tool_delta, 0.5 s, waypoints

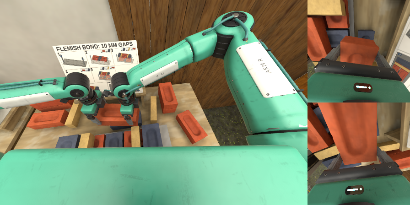R -109 477 252, 1 100 0, 2 0 100, 102. L -270 481 256, 0 100 0, 2 0 100, 102. Base. Head -1 56. Camera 736, 0 83 56, 100 0 0

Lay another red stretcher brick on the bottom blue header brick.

R510500502500501495490 L510493500500500495490 B500500500
